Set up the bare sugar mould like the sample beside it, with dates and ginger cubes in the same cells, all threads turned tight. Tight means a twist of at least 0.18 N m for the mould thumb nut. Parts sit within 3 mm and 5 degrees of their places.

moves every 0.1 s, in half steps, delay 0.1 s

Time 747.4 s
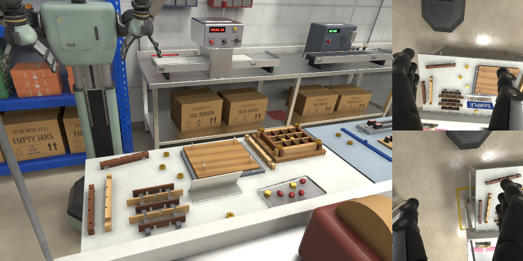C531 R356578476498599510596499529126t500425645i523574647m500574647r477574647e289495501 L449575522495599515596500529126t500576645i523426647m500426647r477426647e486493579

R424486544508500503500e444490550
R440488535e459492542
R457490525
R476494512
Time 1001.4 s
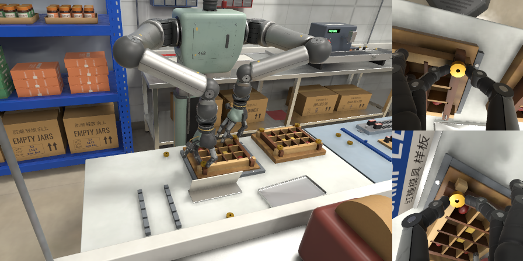C531 R515664459501600500431501573022t500479645i523584642m500518646r477587641e450557458 L554662512499600497593502537021t500521644i523419644m500482646r477421645e620559505

R499498502500616500500i500496502 L499498502500520500500
R500496503500614500500 L499498502500520500500
R500498503500614500500 L499498502500520500500
R500498503500618500500e500512500 L499498502499520502500
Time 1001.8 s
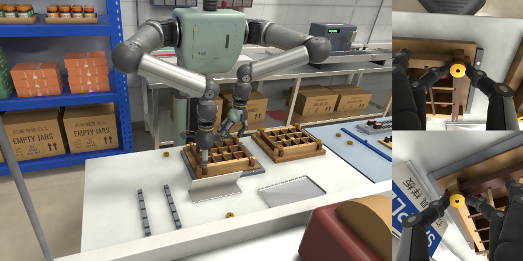C531 R515664459501600499512501599022t500479645i523579645m500518646r477587641e448561459 L554662512499600498597501522021t500521644i523422645m500482646r477422645e620559505

R500498503500616500500e508492499 L499498502499520502500e502494501
R500496503500614500500 L499496502500520500500
R500498503500616497500e503498500 L499498502500520500500
R499498502500618497500e506494499 L499498502499520502500
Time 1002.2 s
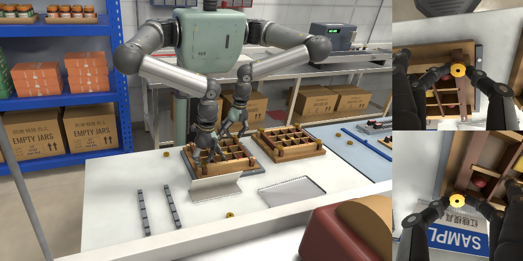C531 R515664459500600499584501555021t500479645i523579645m500518646r477587641e449562458 L554662512499600498600501507021t500521644i523422645m500482646r477422645e620558505

R499496502500616500500 L499498502499520502500
R499498502500608500500t500506498i500499500m500491497e508496499 L499498502500520500500t500494498m500508497
R499498502501568498500t500502499m500497499e510480497 L499498502500512500500t500498499m500503499
Rt500499500i500501500m500500499 Lt500501500m500499500
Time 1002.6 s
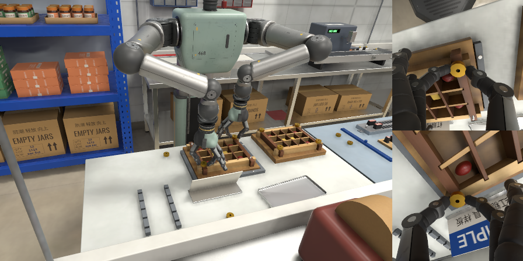C531 R515664459499600499597501477022t500479645i523578645m500519646r477587641e449562458 L554662512498600498600501493022t500521644i523422645m500482646r477422645e620557505

R500496503500504500500i500501500m500501500
Rt500499500 Lt500501500m500499500
Rt500499500m500501500 Lt500501500m500499500
Rt500497500m500502500 Lt500503500m500497500
Rt500497500m500502500
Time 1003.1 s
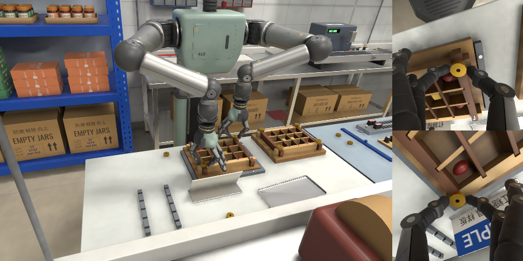C531 R515663459499600499596501473026t500477645i523579645m500521646r477587641e450560458 L554662512498600498600502492026t500524645i523422645m500480646r477422645e620557505

Ri500503499m500502500r500502499
Ri500513493m500502500r500508494 Li500488494m500498500r500488494
R499498502500492500500t500499500i500517489 L500498503i500484491r500484491
R499494502500450500500i500514490 L500492503m500498500r500485491
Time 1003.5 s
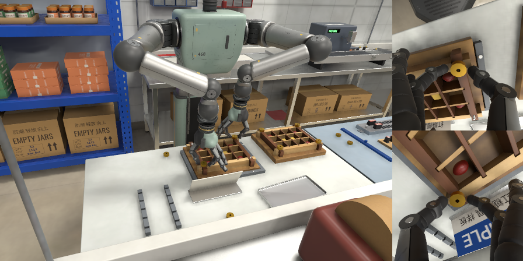C531 R515663459499600499596501474031t500475645i523587641m500523646r477591639e450560458 L554662512498600498600502492031t500526645i523416643m500477646r477416643e620557505

R500488503500408500500i500511491r500512491 L500488503500498500500i500489492r500489492
R500490503499388502500i500508494 L499492502500496500500i500490492r500490492
R500496503499384502500i500505496e511476498 L499496502500496500500i500492493
R500498503500384500500i500503498r500504497 L499498502500496500500i500494495r500495496
